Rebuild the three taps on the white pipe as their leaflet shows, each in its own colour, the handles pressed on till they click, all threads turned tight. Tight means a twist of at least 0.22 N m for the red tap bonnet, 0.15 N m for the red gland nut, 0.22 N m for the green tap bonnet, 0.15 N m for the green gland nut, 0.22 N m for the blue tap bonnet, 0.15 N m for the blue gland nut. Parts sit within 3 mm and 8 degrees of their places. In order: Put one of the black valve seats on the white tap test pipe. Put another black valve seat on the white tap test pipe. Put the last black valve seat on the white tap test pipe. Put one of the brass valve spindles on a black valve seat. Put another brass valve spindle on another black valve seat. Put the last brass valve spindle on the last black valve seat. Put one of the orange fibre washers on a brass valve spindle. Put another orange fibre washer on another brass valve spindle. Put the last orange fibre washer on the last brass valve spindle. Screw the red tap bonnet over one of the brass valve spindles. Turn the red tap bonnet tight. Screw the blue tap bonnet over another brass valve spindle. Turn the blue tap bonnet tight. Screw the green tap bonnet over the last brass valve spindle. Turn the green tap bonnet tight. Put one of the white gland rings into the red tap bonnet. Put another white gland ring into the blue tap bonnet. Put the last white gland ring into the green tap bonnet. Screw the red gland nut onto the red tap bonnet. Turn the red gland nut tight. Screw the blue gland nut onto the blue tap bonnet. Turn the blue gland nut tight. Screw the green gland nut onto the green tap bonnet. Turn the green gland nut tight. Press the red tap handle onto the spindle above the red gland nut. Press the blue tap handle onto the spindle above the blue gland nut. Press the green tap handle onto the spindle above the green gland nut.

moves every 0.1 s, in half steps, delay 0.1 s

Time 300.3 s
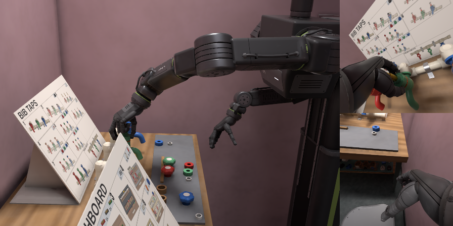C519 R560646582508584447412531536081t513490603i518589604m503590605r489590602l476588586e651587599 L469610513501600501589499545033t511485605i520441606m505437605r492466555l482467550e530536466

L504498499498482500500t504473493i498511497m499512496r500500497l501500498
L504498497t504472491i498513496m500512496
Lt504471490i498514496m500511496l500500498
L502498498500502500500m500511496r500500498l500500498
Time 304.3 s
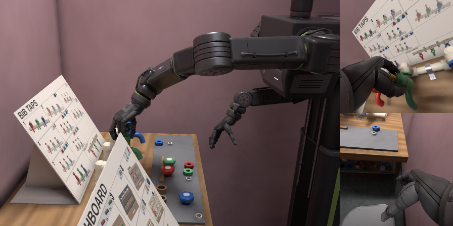C519 R560646582508584447412531536081t513490603i518589604m503590605r489590602l476588586e651587599 L469610513500600501586499551034t511485605i520441605m506436605r492466555l482467550e529535467

Lt504475493i498511497m499511497r500500497l500500498
L504498497498496500500t502479495i498510497m499509498
Lt502483495m500505498l501500498
Lt502480495i498512497m500507498r500500498l501499498
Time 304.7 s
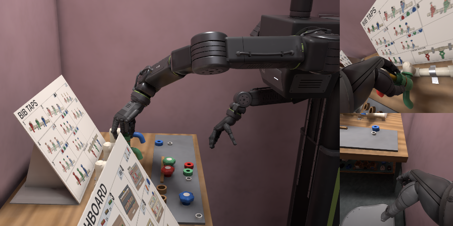C519 R560647582508584447412531536081t513490603i518589604m503590605r489590602l476588586e651587599 L469610513500600500579500562028t512482604i520441606m505440604r492466553l482467548e528536471

Lt502477493i498513496m500508497r500500498
L502498498500514500500t503473491i498515495m500510497r500500498l500500498
L502498498500556500500t503472490r500500498l500500498
L502498498500600500500t503470490i498517495m500512497r500500498e517476429
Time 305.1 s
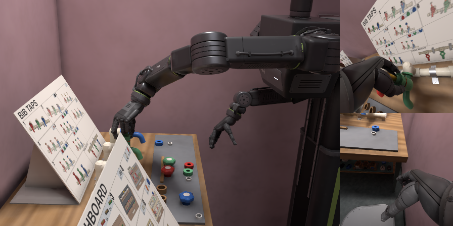C519 R560647582508584446412531536081t513490603i518589604m503590605r489590602l476588586e651587599 L469610513500600500579500561028t512482604i520442605m505440604r492466551l483466546e528536471

L502498498500630500500r500500498l500500498
L502498498500640500500
L502498498502634500500e522484435
L504500497502626500500t502470489r500499499l500499499
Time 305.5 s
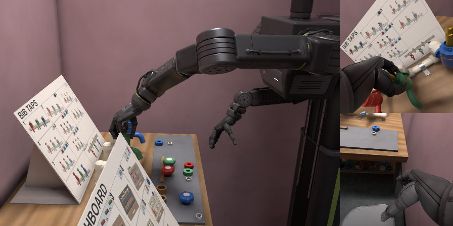C519 R560646582508584447412531536081t513490603i518589604m503590605r489590602l476588586e651587599 L469610513501600499600499505028t513482605i521442605m504441605r492466549l482466544e532532459

L502498500502614500500
L500498500502604502500
L500498498503596504500
L498498498503600504500m501512496r499499499l500499500
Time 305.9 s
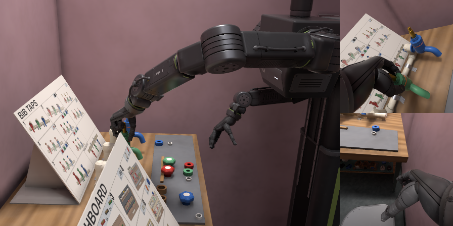C519 R560647582508584447412531536081t513490603i518589604m503590605r489590602l476588586e651586599 L469611513502600499585498448027t512481604i521442605m504440605r492465548l482466543e534531454

L500498498502614502500
L500498498504628499500
L500498500506632499500
L502500500506628499500
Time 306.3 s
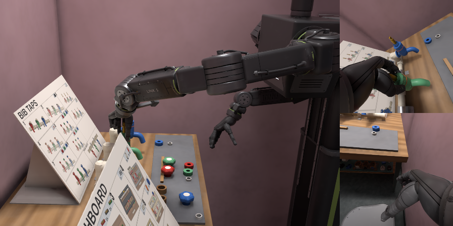C519 R560646582508584447412531536081t513490603i518589604m503590605r489590602l476588586e651586599 L469610513500600497543497410028t513481604i521442605m506441605r491465547l482465543e534546454

L504498501506596499500
L504498501504558499500t499475492i497516496m499510497r500499500
Lt499489498i499507499m500504499
L502500502502506500500t501500500i500499500m501500500r500501500
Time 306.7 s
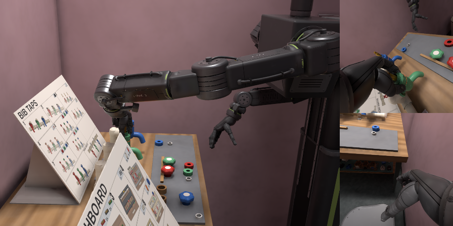C519 R560647582508584447412531536081t513490603i518589604m503590605r489590602l476588586e651586598 L469610513500600499477499403028t514481604i521441606m505440605r491464547l482465543e530551472

L502500502500472500500t501501500m501499500r500501500
L500500500500434500500t500501500i500498500m500498500e518492398
L502500500500400502500t500501500i500498500m500497500
L504498499500378502500t500503500i500496500m500496500e529454378
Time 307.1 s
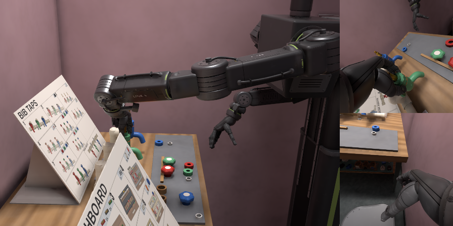C519 R560647582508584446412531536081t513490603i518589604m503590605r489590602l476588586e651586599 L469611513500600499487499401032t514484605i521439606m506439605r491465547l482465543e531551468

L506496501502372502500m500499500e521424412
L507494503505382503500
L505496503507398503500t500500499i499500500r500500502l500502502e497392496
L504498501506410501500t499499500r500501503l500501502e492402522
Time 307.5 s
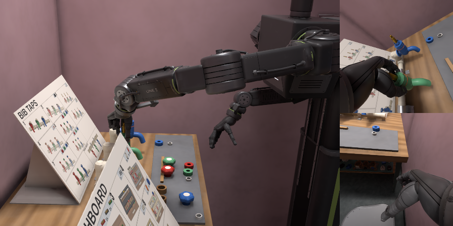C519 R560646582508584447412531536081t513490603i518589604m503590605r489590602l476588586e651586599 L468611513500600497552497415038t514487605i521436606m506437605r491465547l482465543e534541452

L506498499504410499500t499498500r500502504l501502504e494442520
L504498499502402500500r500501505l500501502e496490511
L500496500502392502500t499499500
L496494499501376504500m499500500r500499503l500500501
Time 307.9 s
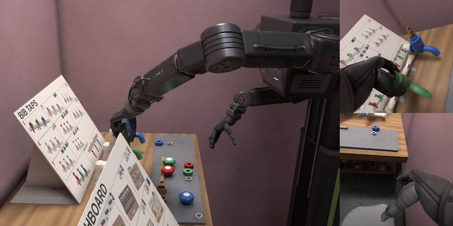C519 R560646582508584447412531536081t513490603i518589604m503590605r489590602l476588586e651587599 L470611513502600499587498451036t513485605i521436606m506437605r491467552l482467546e534530454

L496494499501364504500t499497500i499505500r500500502l501500504e479524557
L498496498499354504500t500495500i499507500
L500496500496358503500t500498500i500507499e474524597
L504498499496396503500t501500500i500507499
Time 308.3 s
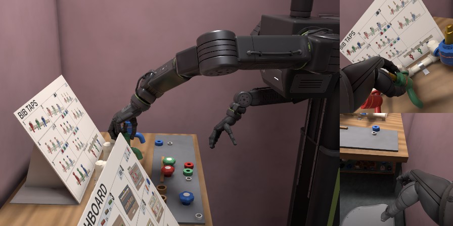C519 R560646582508584447412531536081t513490603i518589604m503590605r489590602l476588586e651586599 L469611513501600501598498521034t512485605i520440606m505437605r491466555l482467549e531534461

L504498501498440500500t503488498m500505499l500500499
Lt504476494i498510497m500510497r500500498l500500498
Lt505467489i498514495m500514495
Li498515495m500510496r500500497l501500498
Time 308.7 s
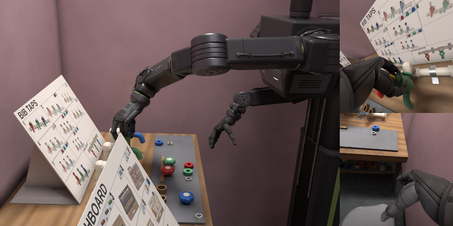C519 R560647582508584447412531536081t513490603i518589604m503590605r489590602l476588586e651587599 L469611513500600501579500561030t511484604i521442606m505440604r491467555l482467549e529536470

Lt506469489i497517494m500511496l501500498
L502498500500520500500i497517495r500500498
L500498500500554500500r500500498l500500498
L502498500500588500500t505477493i498514496m500507498r500500498l500500498e514478438
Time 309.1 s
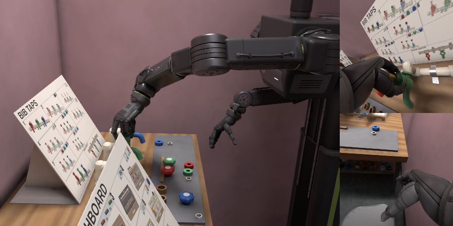C519 R560646582508584447412531536081t513490603i518589604m503590605r489590602l476588586e651587599 L469611513500600500579500561028t511482604i520442605m505441604r492467552l483467547e529537470

L502498500500608500500t505475493i498515496m500508498r500500498
L502498500500596502500t505472491i498516495m500509497r500500498l500499498
L502498500500564502500t504469489i498518494m500511496r500499498
Lt501484496i499509498m500505498r500500499l500500499
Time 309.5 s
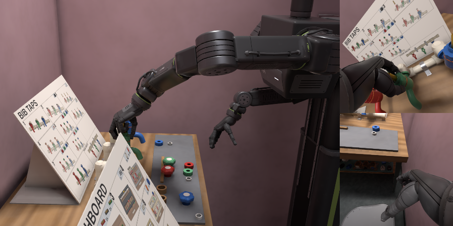C519 R560646582508584447412531536081t513490603i518589604m503590605r489590602l476588586e651587599 L469611513501600500599500515028t513482604i520442606m505442604r492467550l482467545e531534460

Lt499500500i499500500m500499500r500500501l500501501
L502498502500484500500t499501500i499499500
L502498500500446500500t499502500i499498500m500498500e489504535
L502498500500412500500t501486498i499507499m500503500r500499505l501500504
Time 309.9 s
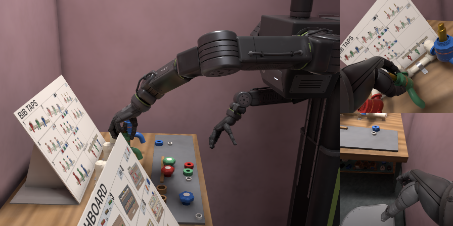C519 R560646582508584447412531536081t513490603i518589604m503590605r489590602l476588586e651587599 L469611513500600500600500503031t513484605i520440606m505440604r492467550l482467545e532534458

L502498500500392500500t502477495i499512497m500507498r500499502l501500502e479516580
L502498502500404500500t503470491i498516496m500512497r500499500l500499500
L502498500498436500500t505468489i498516495m499513496l500500498
Lt506468489i497516495r500500498l500500498
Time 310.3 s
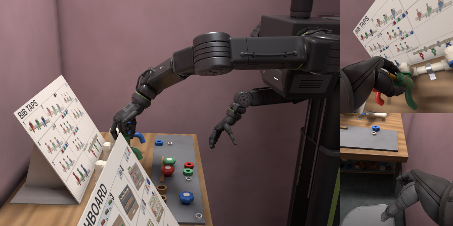C519 R560646582508584447412531536081t513490603i518589604m503590605r489590602l476588586e651587599 L469611513500600501586499551028t510482604i521442606m505441604r492466552l482467547e529536468

Lt508468489m499513495r500500498l500499498
Lr500500498
Lt507468488r500500498l500499498
L502500500500504500500
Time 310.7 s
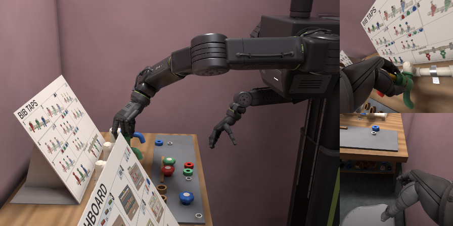C519 R560646582508584447412531536081t513490603i518589604m503590605r489590602l476588586e651587599 L469611513500600500578500562028t511482605i520442606m504442605r492466550l482466545e529537471

L502500500500528500500
L500498500500556500500r500499499l500499499
L500498500502580500500e513482442
L500498500502584502500
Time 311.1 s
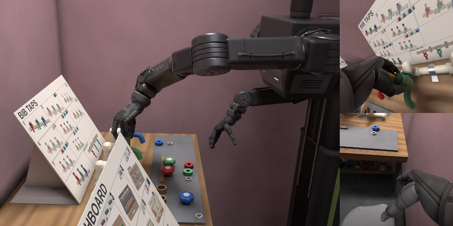C519 R560646582508584447412531536081t513490603i518589604m503590605r489590602l476588586e651587599 L469611513500600499585500552027t513482605i520441606m504442604r492466548l482465543e529536468

L502498500502564502500
Lt503468488r499499499
hold
L500498502500504500500
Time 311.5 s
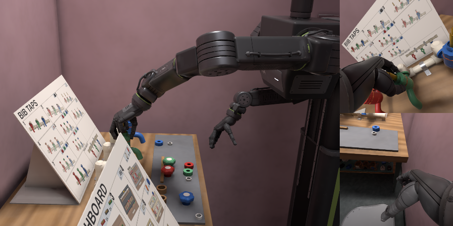C519 R560646582508584447412531536081t513490603i518589604m503590605r489590602l476588586e651587599 L469611513500600500599500517028t514482605i520441606m504442604r492465547l482465543e531534460

Lt501469488i498517494
hold
hold
L502498502500540500500
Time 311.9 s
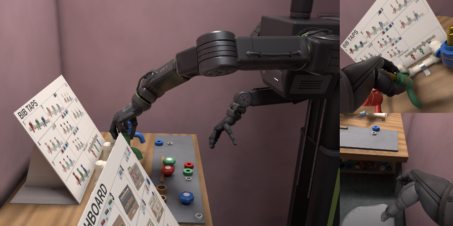C519 R560646582508584447412531536081t513490603i518589604m503590605r489590602l476588586e651587599 L469611513500600500599500515028t513482605i520441605m504442604r491464547l481465543e531534460

L502498502500572500500e513486465
L502498500500570502500
hold
L502498502500518502500t500469488i498517495m502512495
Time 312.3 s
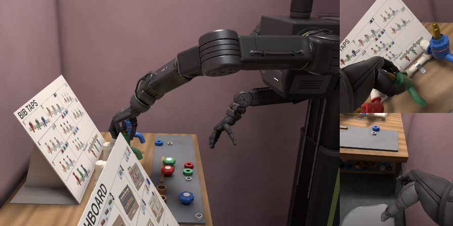C519 R560646582508584447412531536081t513490603i518589604m503590605r489590602l476588586e651587599 L469611513500600500599500488028t513482605i519441605m503442604r491464547l481465543e533532456

hold
L502498502500502500500
hold
L502498502500522498500t498469489
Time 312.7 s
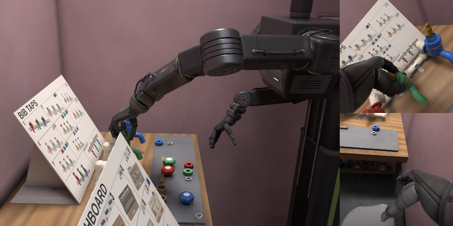C519 R560646582508584447412531536081t513490603i518589604m503590605r489590602l476588586e651587599 L469611513500600500598500480028t514482605i519441605m505441604r491464547l481465543e533532455

L505500503500558498500
L503498504500572500500
L502498502502556502500
Lt497469489
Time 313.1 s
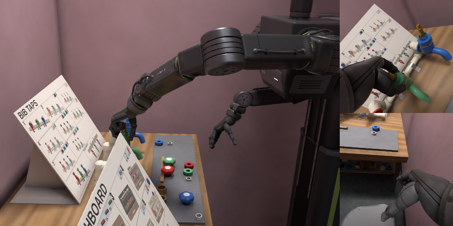C519 R560646582508584447412531536081t513490603i518589604m503590605r489590602l476588586e651587599 L469611513501600499591499459028t514482605i519440606m505441604r491464547l481465543e534531454

hold
hold
hold
L507498505500526500500
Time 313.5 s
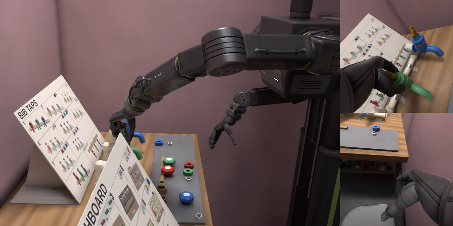C519 R560646582508584447412531536081t513490603i518589604m503590605r489590602l476588586e651587599 L469611512500600500586500449027t513481605i518440606m505442604r491464547l481465543e534531453

L505498505500544500500t497470489m500511496
L505498505500544500500
Le500514498
L507498507
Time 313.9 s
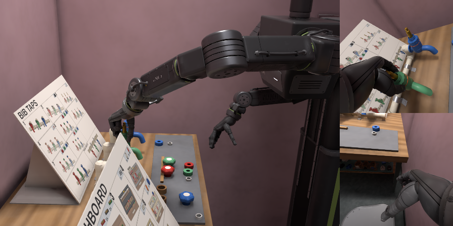C519 R560646582508584447412531536081t513490603i518589604m503590605r489590602l476588586e651587599 L468611512500600500577500436027t513481605i518440606m505443604r491464547l481465543e534533452

Lt495470488i500519494
L507498507500504500500
hold
hold
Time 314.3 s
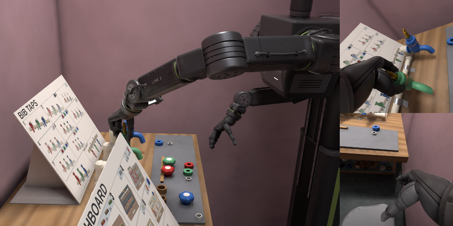C519 R560646582508584447412531536081t513490603i518589604m503590605r489590602l476588586e651586599 L468611512500600500574500432027t513481605i519440606m505443604r491464547l481465543e534533452

hold
L507498507500526500500
L507498507500546500500
L509498506500546500500
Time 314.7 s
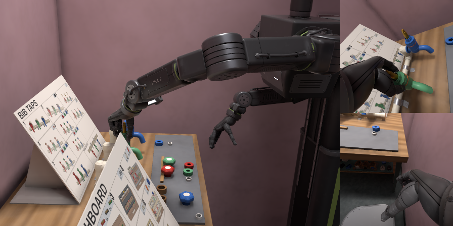C519 R560646582508584447412531536081t513490603i518589604m503590605r489590602l476588586e651586599 L468611512500600500572500431027t513481605i519440606m505443604r491464547l481465543e535534451

L509498506t494470488
hold
hold
Lt506480493i499520494m500509496
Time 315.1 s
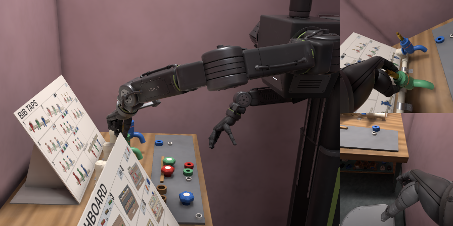C519 R560647582508584447412531536081t513490603i518589604m503590605r489590602l476588586e651586599 L468611512499600500558501419017t502473601i519440605m505445604r491464547l481465543e535540450

hold
Lt504490498i500510498m500504498
Lt499500500i499500500m500499500
Lt499500500i500499500
Lt500501500i500499500m500498500
Lt501501500i500499500m500499500
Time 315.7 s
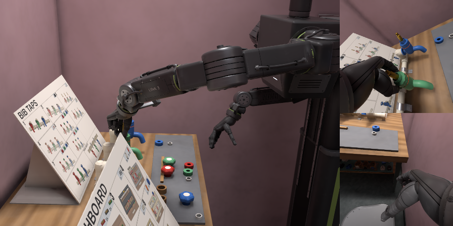C519 R560646582508584447412531536081t513490603i518589604m503590605r489590602l476588586e651586599 L468611512499600500557501418020t501475602i519439606m505444604r491464547l481465543e535540450

Lt502502500i500498500m501498500
L507494505t507512501i500492499m501491500r500500502l501502502
L507484505t510515502m501489501r500501503l500501502
L507464503t512515502i501496500m501489501r500502506l501502505
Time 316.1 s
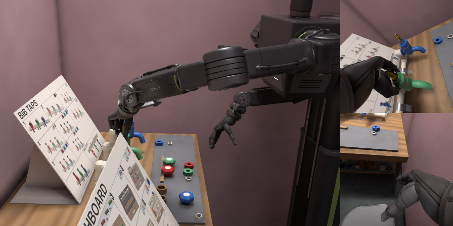C519 R560646582508584447412531536081t513490603i518589604m503590605r489590602l476588586e651586599 L469610513500600500557500418029t501479602i519435606m505439604r491464547l482465543e535540450

L502444500t510508502i501501500m500497501l500501503
L502432500t504501501m500501500r500500503
L502430500t501497501r500500503l500500501e503462493
L502440500t499497500r500500502l500500501e503466495
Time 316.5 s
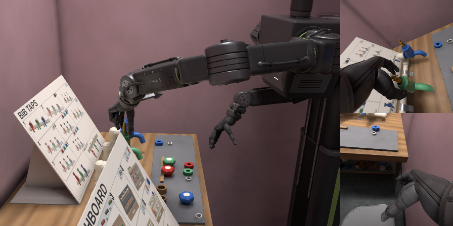C519 R560646582508584447412531536081t513490603i518589604m503590605r489590602l476588586e651586599 L469604513500600500557500418049t513493604i520432605m506430605r491466553l482467547e536537449

L502454500e500472500
L502470502r500500501l500500501
L502482500l501500501
Ll501500501
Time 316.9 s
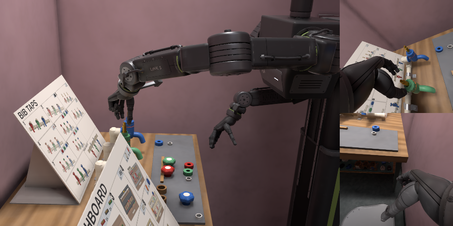C519 R560646582508584447412531536081t513490603i518589604m503590605r489590602l476588586e651587599 L469595513500600500557500418044t513489605i520433605m505432605r491466555l481467548e536531448

Ll501500501
Ll500500501
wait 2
Lt500502501i499497501m500504499
Lt500508501i497490501m499515491
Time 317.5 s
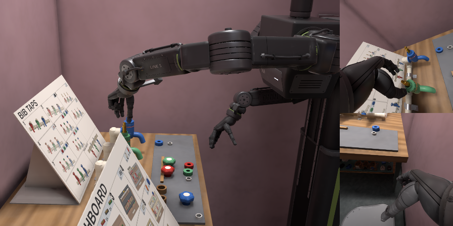C519 R560646582508584447412531536081t513490603i518589604m503590605r489590602l476588586e651587599 L469594513500600500557500418044t513489604i520432605m505432605r491466555l482467550e536531448

Lt500516500i495483500m499526477
Lt500518498i495483498m500526465
Lt500514498i495489498m501515469
Li497495498m501506481
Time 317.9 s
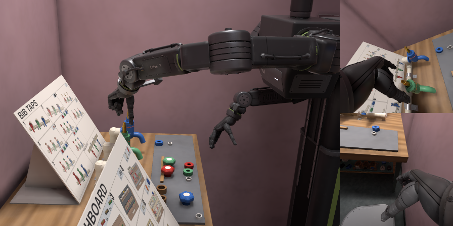C519 R560646582508584447412531536081t513490603i518589604m503590605r489590602l476588586e651587599 L469594513500600500557500418056t513506604i515414605m505461576r491466555l482467550e536531448

Lm500501493
Lm500501496
Lm500500498
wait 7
L512498487500502500500t500492501i500508501
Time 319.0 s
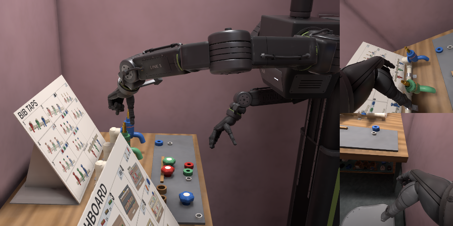C519 R560646582508584447412531536081t513490603i518589604m503590605r489590602l476588586e651587599 L469594513500600500557500418061t513511603i513411604m505463563r491466555l482467550e536531448

L525498473500506500500t500489498i500514494
L548502446500512500500t500485492i500516490
L566510422500516500500t500487487i500512487
L581520404500518500500t500489489i500510492
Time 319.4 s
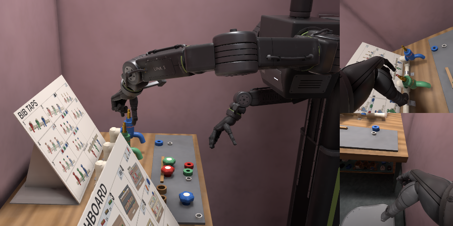C519 R560647582508584446412531536081t513490603i518589604m503590605r489590602l476588586e651587599 L473594508500600500554500416038t513497600i513428597m505463563r491466555l482467550e539531444

L587528395500520498500t501489493i501510496e574520410
L589536395500522498500t501490497i501508499e579524415
L589542395500524498500t501494499e582526422
L587548395500524498500e584528430
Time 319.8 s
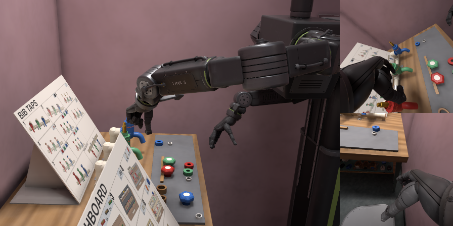C519 R560646582508584447412531536081t513490603i518589604m503590605r489590602l476588586e651587599 L487599491499600500544500410020t514484590i514439591m505463563r491466555l482467550e550534429

L588552397500522498500i500501500
L588556397500522498500
L586558399500522500500t499501500i500502500
L586562399500522500500t500496499i501506499m500500498r500500499l501500499
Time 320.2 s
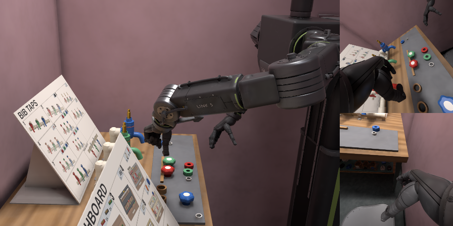C519 R560646582508584447412531536081t513490603i518589604m503590605r489590602l476588586e651587599 L501607475500600500532500405018t514482590i514440591m505463563r491466555l482467550e564539418

L582566402500522498500t500499500i500501500m500500499r501500500l501500500
L579570405500522498500t500499500i500498500m500500501
L576572409500522498500m500500501r500500501l500500501
L568568421500520500500
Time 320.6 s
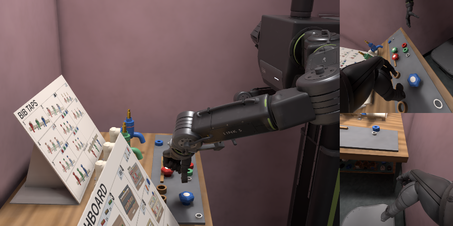C519 R560646582508584447412531536081t513490603i518589604m503590605r489590602l476588586e651587599 L514619458500600501520501402016t514481590i514441591m505463562r492466555l483467550e577543412

L557560436498516500500
L542548453498512500500e515504495
L528534468498510498500e506502499
L515520483
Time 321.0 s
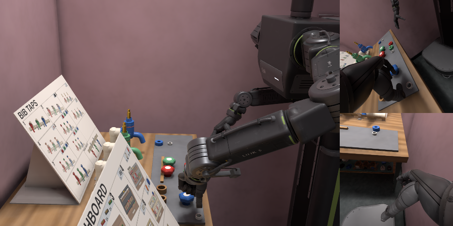C519 R560646582508584447412531536081t513490603i518589604m503590605r489590602l476588586e651587599 L523628448500600500511501401017t514481590i514440591m505463562r492466556l482467550e583546410

hold
hold
L502500502500500500500
hold
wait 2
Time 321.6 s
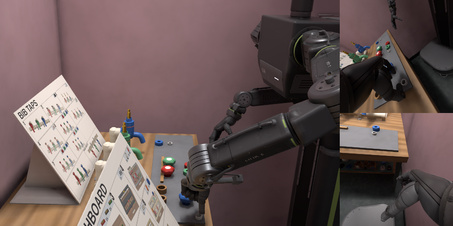C519 R560646582508584447412531536081t513490603i518589604m503590605r489590602l476588586e651587599 L524630446500600500509500400017t514481590i514440591m505463562r492466556l482467550e584546410

hold
hold
L499498504
hold
hold
L501498504
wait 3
